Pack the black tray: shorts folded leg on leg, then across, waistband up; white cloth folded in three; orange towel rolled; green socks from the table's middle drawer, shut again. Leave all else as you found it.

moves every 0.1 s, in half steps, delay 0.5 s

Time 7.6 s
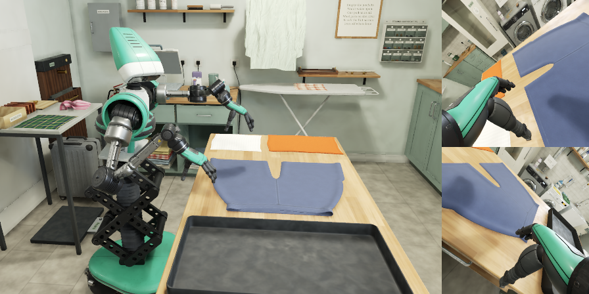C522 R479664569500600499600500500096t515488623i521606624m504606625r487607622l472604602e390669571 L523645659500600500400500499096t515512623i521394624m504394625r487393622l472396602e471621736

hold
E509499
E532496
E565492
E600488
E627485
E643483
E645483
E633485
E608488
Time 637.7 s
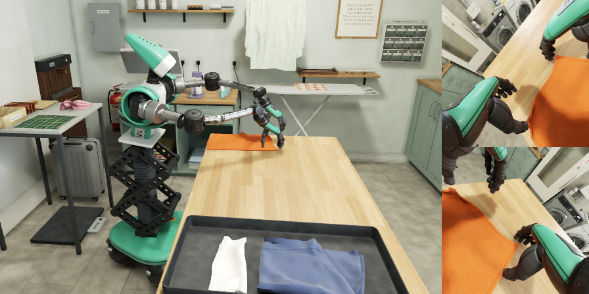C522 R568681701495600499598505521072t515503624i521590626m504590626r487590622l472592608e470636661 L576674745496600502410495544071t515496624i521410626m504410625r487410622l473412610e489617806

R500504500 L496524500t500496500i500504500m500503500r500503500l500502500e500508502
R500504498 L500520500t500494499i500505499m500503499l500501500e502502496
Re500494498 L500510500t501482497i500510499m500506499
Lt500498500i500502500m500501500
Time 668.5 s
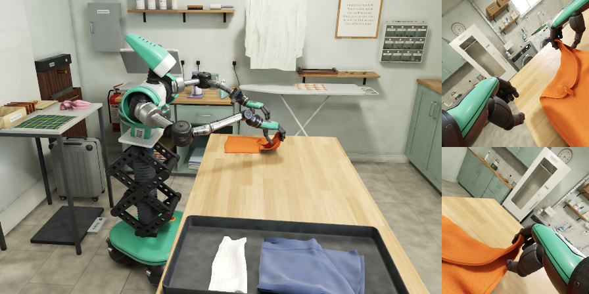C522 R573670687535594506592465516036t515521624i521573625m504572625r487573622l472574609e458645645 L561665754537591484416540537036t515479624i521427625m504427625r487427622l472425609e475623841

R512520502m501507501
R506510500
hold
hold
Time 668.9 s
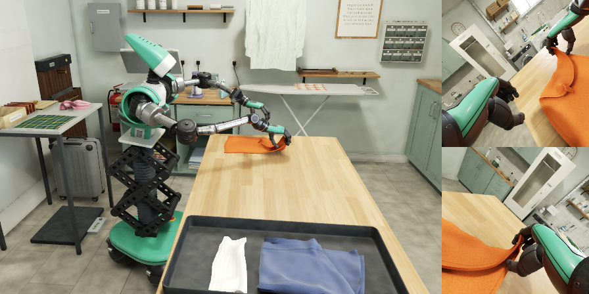C522 R580676688533594506593466517036t515521624i521573626m504572625r487573622l472574609e462645651 L561665754537591484416540537036t515479624i521427625m504427625r487427622l472425609e475623841

Ri499492498
L498500494
L497500482502502502500
L497500466502504504500
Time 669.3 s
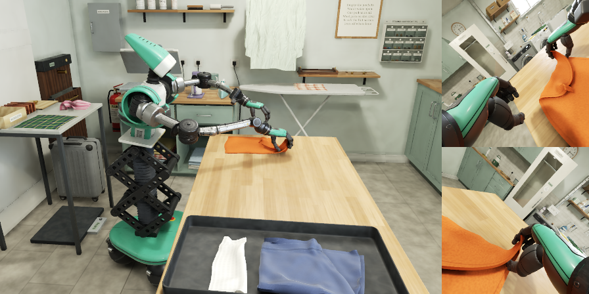C522 R582679688534594506593466516036t515521624i521573626m504572625r487573622l472574609e463646653 L561664754537591484416540537036t515479624i521427625m504427625r487427622l472425609e475623841

Ri501504501m499496500 L495500452502506506500
Ri501507502m499495499 L492504442504508508500
Rm499495499 L492506440504508508500
L494508442504506508500e525488453
L494510444504506508500
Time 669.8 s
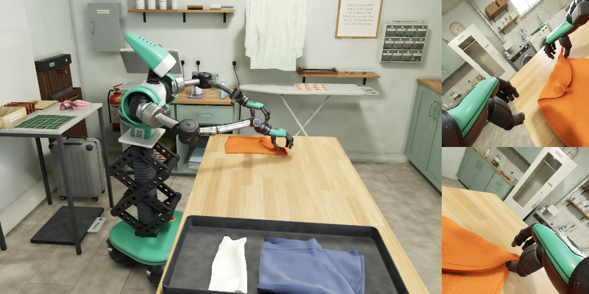C522 R582679688534594505593466516036t515521624i520565624m505578626r487573622l472574609e463646653 L561665751536592484416539538036t515479624i521427625m504427625r487427622l472425609e477622839

L494510444504508508500
L492518442504508508500
L492526442502506506500
L492534448502506506500
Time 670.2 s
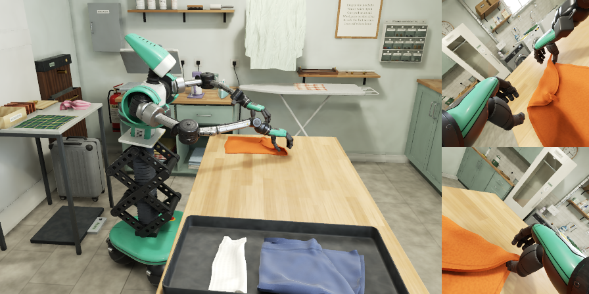C522 R582679688534594505593466516036t515521624i521572625m504573625r487573622l472574609e463646653 L560666741530594485416534543036t515479624i521427625m504427625r487427622l472425609e480622833

L493540462504504506500
L495544480502504504500
L498546494e504516490
L500540500
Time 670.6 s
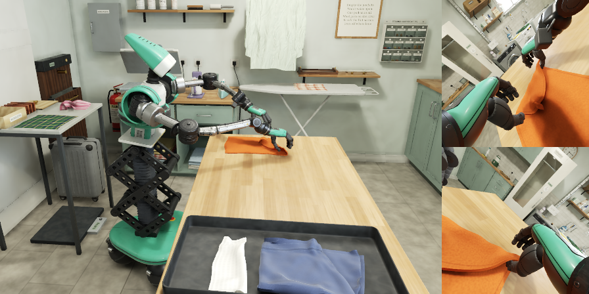C522 R582679688534594505593466516036t515521624i521572626m504573625r487573622l472574609e463646653 L558670728524596486417527549036t515479624i521427625m504427625r487427622l472425609e486621821

L500528500500500500500
hold
L498504500
hold
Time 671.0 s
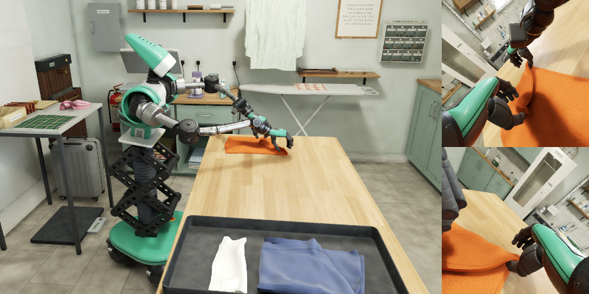C522 R582679688534594506593466516036t515521624i521572626m504573625r487573622l472574609e463646653 L557679722520597487418524552036t515479624i521427625m504427625r488427622l472425609e487625815

hold
Lt500499500i500501500m500501500r500502500l500502500
Lt500496500i500504500m500505500r500505500l500505500
Lr500505500l500505500
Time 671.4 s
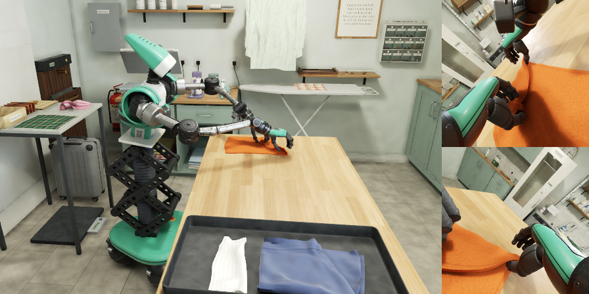C522 R582679688534594506593466516036t515521624i521572626m504573625r487573622l472574609e463646653 L557683722520597487418524552036t515479624i521427625m504427625r488427622l472425609e487626815

Lt500496500i500504500m500505500r500505500l500505500
Lt500496500i500504500m500505500r500505500l500505500
Li500504500m500505500r500505500l500505500
Lt500496500i500504500m500505500r500505500l500505500
Lt500496500i500504500m500505500r500505500l500505500
Lt500496500i500504500m500505500r500505500l500505500
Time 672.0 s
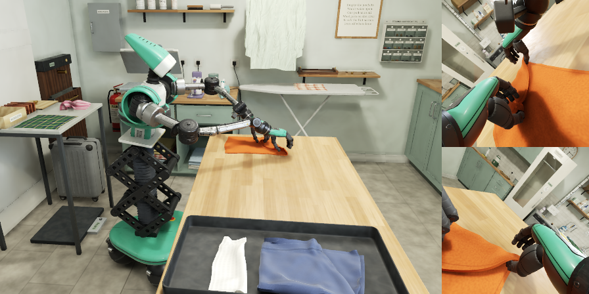C522 R582679688534594506593466516036t515521624i521572626m504573625r487573622l472574609e463646653 L557683722520597487418524552030t515476624i521431625m504431625r488431622l472429609e487626815

Lt500496500i500504500m500505500r500505500l500505500
Lt500496500i500505500m500505500r500505500l501505500
Lt500496500i500505500m500505500r500505500l501505500
Lt500495500i500505500m500506500r500506500l500505500
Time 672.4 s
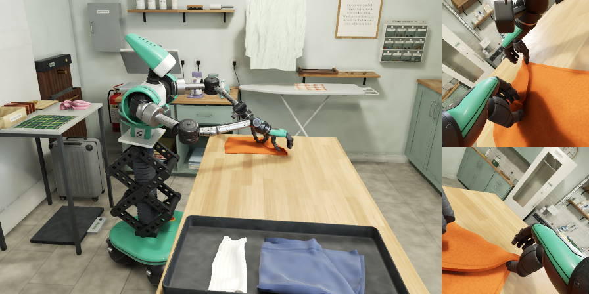C522 R582679688534594506593466516036t515521624i521572626m504573625r487573622l472574609e463646653 L557683722520597487418524552020t515471624i521436625m504438625r488438622l472436609e487626815

Lt500494500i500506500m500506500r500506500l500505500
Lt500493499i500507499m500507499r500506500l500505500
Lt500496499i500508499m500507499r500505499l500505500
Li500508499
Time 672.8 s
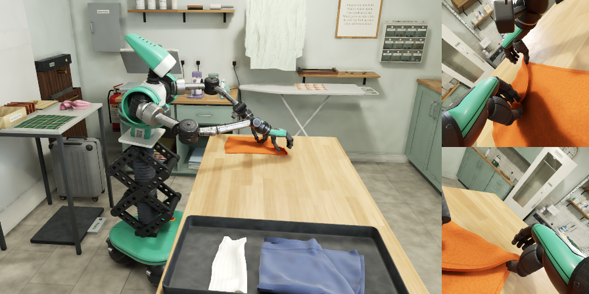C522 R582679688534594506593466516036t515521624i521572626m504573625r487573622l472574609e463646653 L557683722520597487418524551011t515468624i521440625m504443626r487443622l472442609e487626815

Lt501484495i499507497m501505497
Lt502470490i498513494m501507496
Lt504459482i498518491m501510494
hold
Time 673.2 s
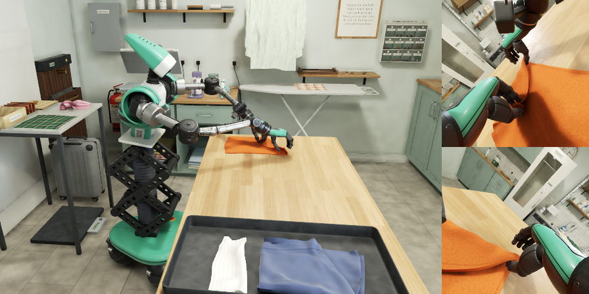C522 R582679688534594506593466516036t515521624i521572626m504573625r487573622l472574609e463646653 L557683722520597487418524552006t515468626i521444626m504448627r487451622l472449609e487626815

Lt505460482i499518491m501511494
hold
hold
hold
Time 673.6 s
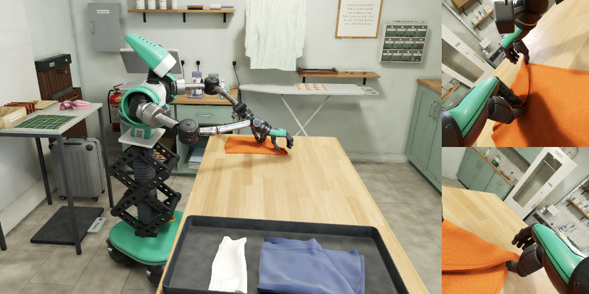C522 R582679688534594506593466516036t515521624i521572626m504573625r487573622l472574609e463646653 L557683722520597487418524552004t514468626i521449626m504451626r487453621l472451609e487626815

hold
hold
hold
hold
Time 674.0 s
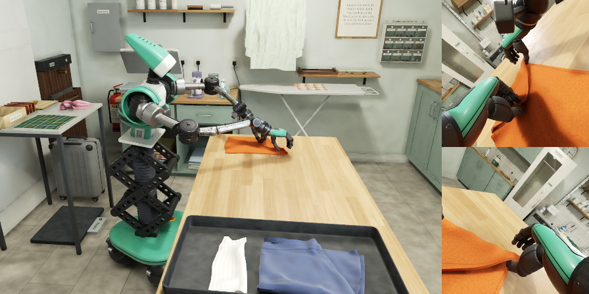C522 R582679688534594506593466516036t515521624i521572626m504573625r487573622l472574609e463646653 L557683722520597487418524552001t514465625i521447626m502450626r487453621l472451609e487626815

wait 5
L504490502500498498500
L510480506
L516468508498496498500
L520464509498496496500
L524466511498496496500
L528476513498496496500
L532484515498494496500
L535488517498494496500
L537490519498494498500e502494494
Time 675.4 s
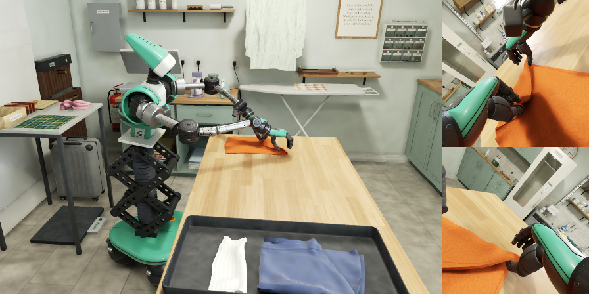C522 R582679688534594506593466516036t515521624i521572626m504573625r487573622l472574609e463646653 L559679723521597487417525550001t514465625i521447626m501450626r487453621l472451609e487625815

L539492521498494498500e502494492
L541492521500494496500
L541494519500494496500
L539500517i498520491
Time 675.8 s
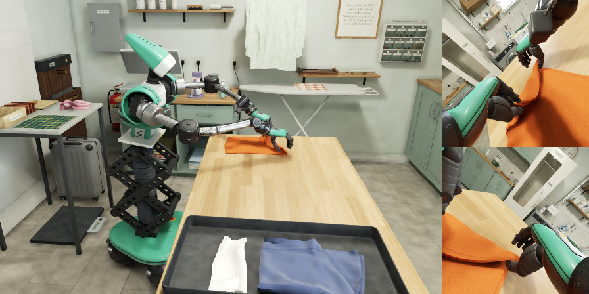C522 R582679688534594506593466516036t515521624i521572626m504573625r487573622l472574609e463646653 L566674726525596487416528547001t514465625i521447626m501450626r487453621l472451609e487624815

L538502515498496498500
L538506513498496496500
L538510513498496496500
L538516511498496496500
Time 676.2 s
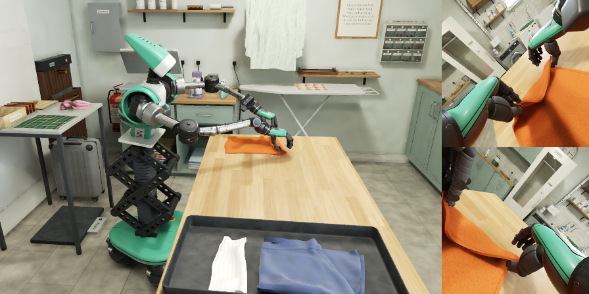C522 R582679688534594506593466516036t515521624i521572626m504573625r487573622l472574609e463646653 L574672730527595487415530543001t514465625i521447626m501450626r487453621l472451609e488624813

L538518509498496496500
L532516505
L522512503500498496500
L510506502
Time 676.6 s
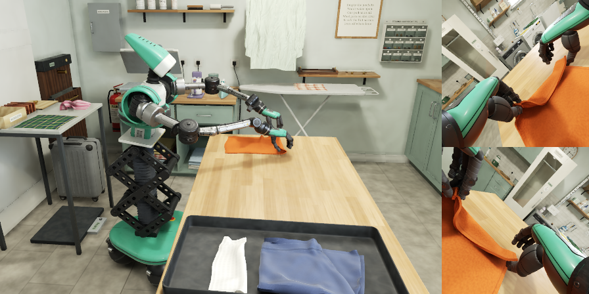C522 R582679688534594506593466516036t515521624i521572626m504573625r487573622l472574609e463646653 L581673733528595487414531541001t514465625i521447626m501450626r487453621l472451609e488625811

hold
hold
hold
hold
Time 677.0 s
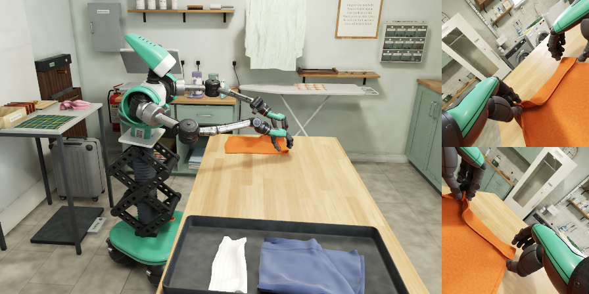C522 R582679688534594505593466516036t515521624i521572626m504573625r487573622l472574609e463646653 L589677735530594486414533539001t514464625i521446626m501450626r487453621l472451609e489629804

L496500502 B501499500
L492498504 B504499500
L486498506 B507498500
L484500506 B510497501
L480502509e497490526 B511495501
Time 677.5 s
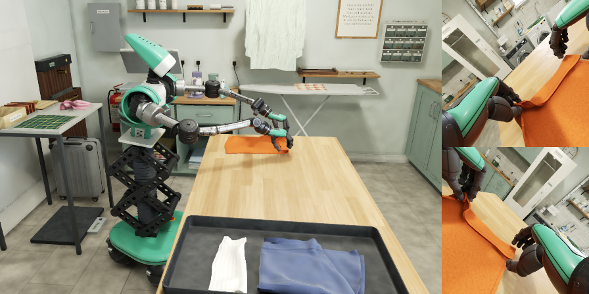C522 R582679688534594506593466516036t515521624i521572626m504573625r487573622l472574609e463646653 L590677735531594486414534538001t514464625i521446626m501450626r487453621l472451609e489629804

R500500500 L476500511 B513495501
L472498511 B514495501
L470500513 B515495501
L474500513 B514495501
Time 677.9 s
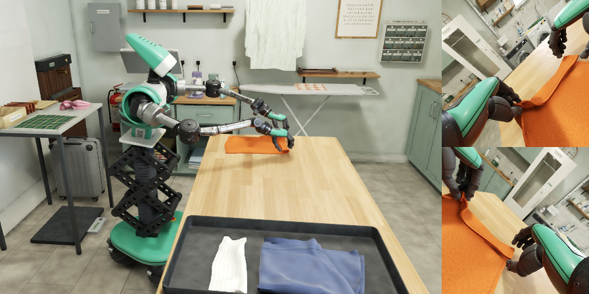C522 R584679687534594506593466517036t515521624i521572626m504573625r487573622l472574609e466646652 L590677735532594486414534538001t514464625i521446626m501450626r487453621l472451609e491629807

L476500511 B514495501
L478500509500502502500 B512496501
L480498507 B510496500
L484498506 B507497500
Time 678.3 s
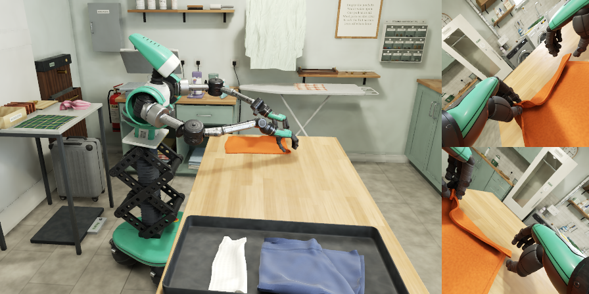C522 R589679685534594506592466517036t515521624i521572626m504573625r487573622l472574609e471646650 L590677735532594487414534538001t514464625i521446626m501450626r487453621l472451609e495627811

B505498500
hold
L498500502
hold
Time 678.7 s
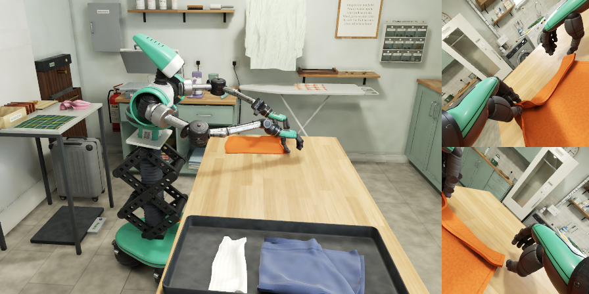C522 R594680682534594506593466517036t515521624i521572626m504573625r487573622l472574609e476646648 L590677735531594486414534538001t514464625i521446626m501450626r487453621l472451609e498627813

hold
L500498500
hold
hold
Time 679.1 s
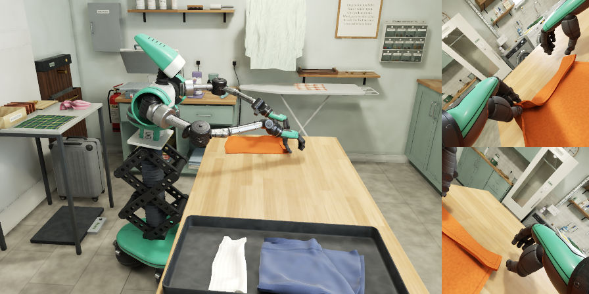C522 R595679682534594506592466517036t515521624i521572626m504573625r487573622l472574609e477646647 L590677735531594486414534539001t514464625i521446626m501450626r487453621l472451609e499627814

hold
R498488504498500506500t500504500i500496500m500496500r500496500l500496500
R496478508498500514500i500497500m500499500
R494466514497502520500t501513497i500493498m500497499
R492468516495502526500t500501500i500498500m500499500
R489474522495502528500t501507498i500496499m500497499
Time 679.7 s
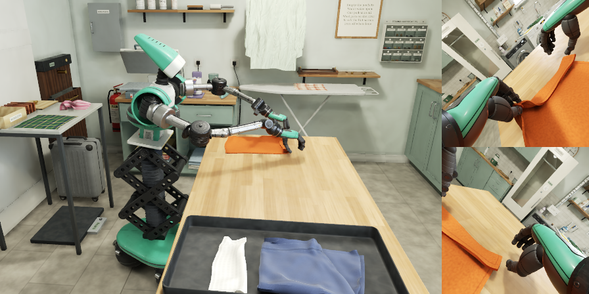C522 R595679682534594506592466517036t515521624i521572626m504573625r487573622l472574609e477646647 L590677735531594486414534539001t514464625i521446626m501450626r487453621l472451609e499627814

R485488526495500530500t500495502i500502501m500499501
R481500530495500530500t500497501
R479504533495500528500
R479510533495500528500t500498500
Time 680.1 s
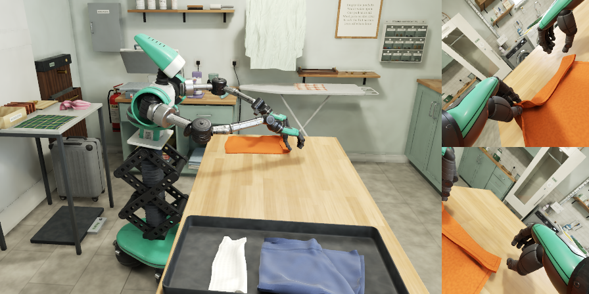C522 R594675684524597504596476517024t515529623i521567625m504570625r487569622l472571609e481641651 L590677735531594486414534539001t514464625i521446626m501450626r487453621l472451609e499627814

R483514528495500528500
R488520518497500522500
R494526508496500512500
R498528500498500506500
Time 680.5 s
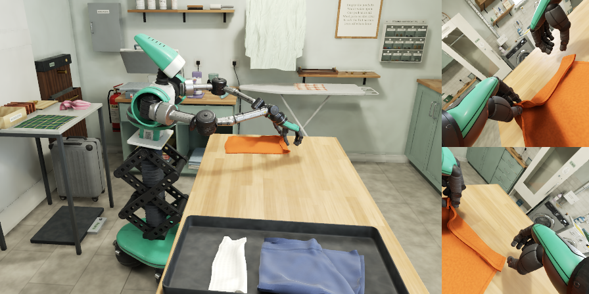C522 R590674689503600501598497517027t515527624i521568625m504569626r487569622l472571609e485635661 L590677735531594486414534539001t514464625i521446626m501450626r487453621l472451609e499627814

R500526498
R500516500
R500506500
hold
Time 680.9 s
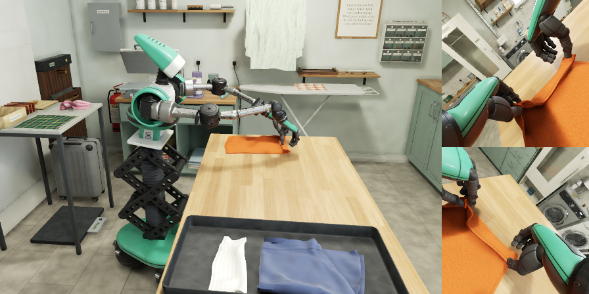C522 R587677694486599498597514517028t515525624i521568625m504569626r487569622l472571609e488631672 L590677735531594486414534539001t514464625i521446626m501450626r487453621l472451609e499627814

hold
hold
R500500500
R500504500
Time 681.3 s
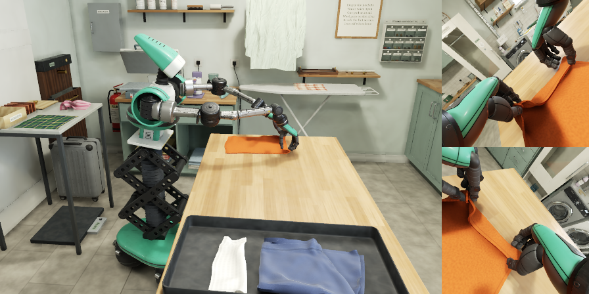C522 R587682694484599497597516517028t515525624i521568625m504569626r487569622l472571609e488632674 L590677735531594486414534539001t514464625i521446626m501450626r487453621l472451609e499627814

R500506500
R500508500
R500508500
R498508500
R498508500
hold
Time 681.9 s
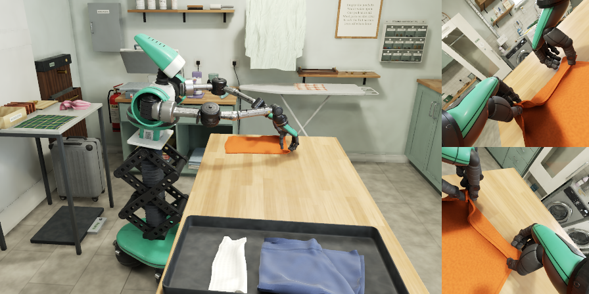C522 R587682694484599497597516517028t515525624i521568625m504569626r487569622l472571609e488632675 L590677735531594486414534539001t514464625i521446626m501450626r487453621l472451609e499627814

hold
R500504500
hold
Ri500501500
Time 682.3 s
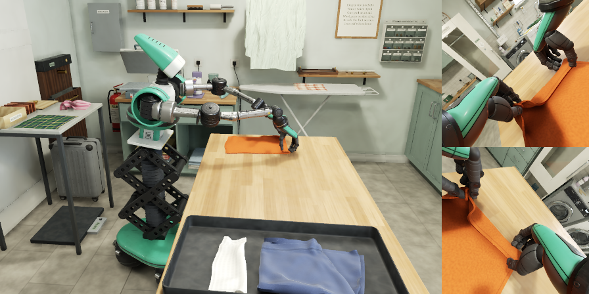C522 R587684694484599497597516517028t515525624i521568625m504569626r487569622l472571609e488633675 L590677735531594486414534539001t514464625i521446626m501450626r487453621l472451609e499627814

R498504500
hold
Ri501502500
Rt500505500i500496500m500494499r500494500l500495500
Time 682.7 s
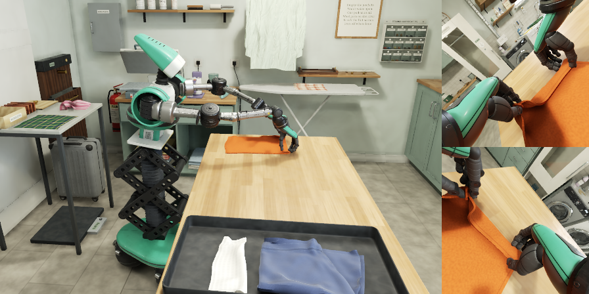C522 R587684694485599497597516517028t515525624i521567625m504569626r487569622l472571609e488632675 L590677735531594486414534539001t514464625i521446626m501450626r487453621l472451609e499627814

Ri500497500
Rt500505500i500497501m500494500r500494500l500495500
Rt500505500i500497500m500495500r500494500l500495500
Ri500496500m500495500r500494500l500495500
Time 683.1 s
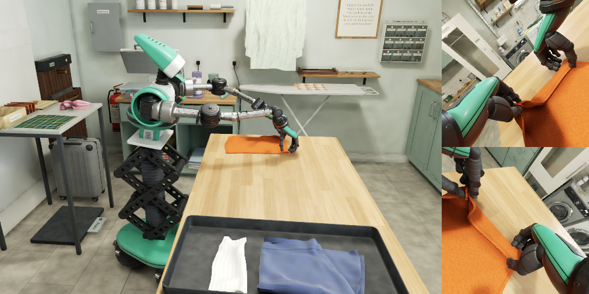C522 R587684694485599497597516517028t515525624i521567625m504569626r487569622l472571609e488633675 L590677735531594486414534539001t514464625i521446626m501450626r487453621l472451609e499627814

Rt500505500i500495500m500494500l500495500
Rt500505500l500496500
Rt500506499i500496500
Rt500507498i500497499m501497499r500496500l501495500
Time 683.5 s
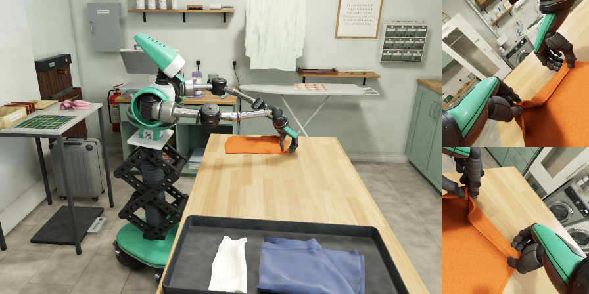C522 R587684694485599497597516517020t515529624i521564625m504563625r487563622l472566609e488633675 L590677735531594486414534539001t514464625i521446626m501450626r487453621l472451609e499627814

Rt501518494i500491497m501493497r500495500l501495500
Rt502525490i499487495m501491496
Rt502521491i499489496l500498500
Rt500517493i499491497m500494497
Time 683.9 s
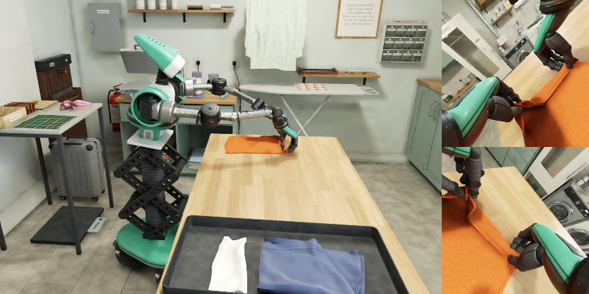C522 R587684694485599497597516517011t515533625i521560626m504558626r487557622l472559609e488633675 L590677735531594486414534539001t514464625i521446626m501450626r487453621l472451609e499627814

Rt500514494i500492497
Rt500513495m500496498
Rt500512496i500493498m500496499
hold
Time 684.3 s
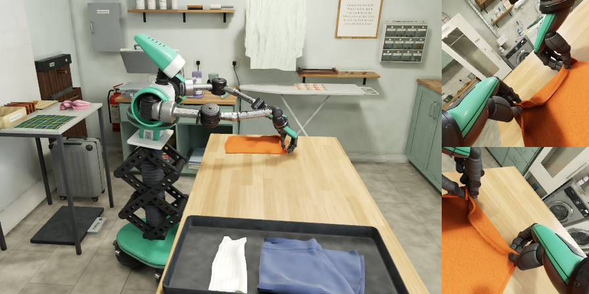C522 R587684694484599497597516517002t517539623i521557625m504555625r487552622l473554609e488633675 L590677735531594486414534539001t514464625i521446626m501450626r487453621l472451609e499627814

Rt499511496i500494498
Rr500499500
Rt499509497l500499500
Rt499508497i500495498m500497499
Rt499508498
Rt499507498
Ri500495499
hold
Rt499508497
Rt499514495i499491497m501495498
R500502500t499515494r500499499
R500500500
Rm500495498
hold
R500500498
Rt500515494
